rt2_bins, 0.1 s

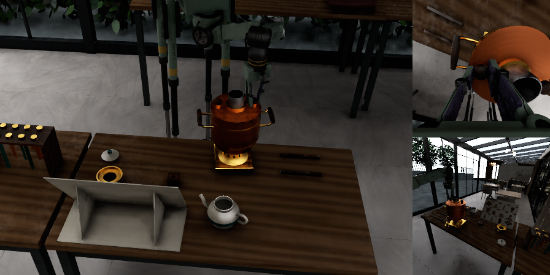R 796 -19 307, 0 0 -100, -2 -100 0, 25. Base. Camera 2011 -619 1243, -73 25 -64, 33 95 0

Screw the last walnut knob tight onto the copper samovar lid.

0 128 128 128 128 128 128 222 128 128 128
